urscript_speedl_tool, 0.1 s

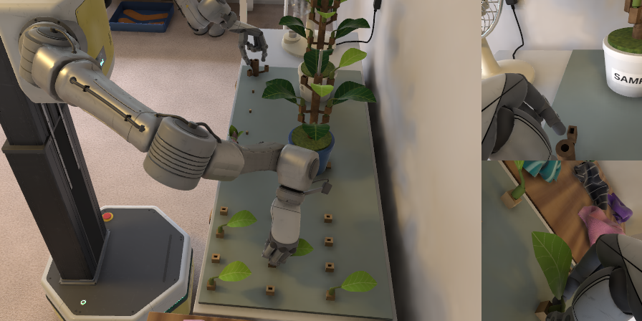R 65 957 687, -33 95 2, -4 1 -100, 0, tips 16 37 134, 18 60 136, 7 47 76, -11 43 68. L 40 925 1500, 18 89 -42, -92 0 -40, 23, tips 14 -23 134, 16 -78 135, 7 -47 80, -11 -44 71. Base. Camera 998, -1 68 73, 100 1 0

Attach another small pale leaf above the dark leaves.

speedl(in_tool([-0.005, -0.003, -0.010, 0.00, 0.00, 0.00]), a=5) # right
rq_move(255) # right
set_thumb([0.000, 0.000, 0.000]) # right
set_index([0.000, 0.000, 0.000]) # right
set_middle([0.000, 0.000, -0.015]) # right
set_ring([0.000, 0.000, -0.010]) # right
speedl(in_tool([0.000, 0.000, 0.000, 0.00, 0.00, 0.00]), a=5) # left
rq_move(197) # left
set_thumb([0.000, 0.000, 0.000]) # left
set_index([0.000, 0.000, 0.000]) # left
set_middle([0.000, 0.000, 0.000]) # left
set_ring([0.000, 0.000, 0.000]) # left
set_base([0.000, 0.000, 0.00])
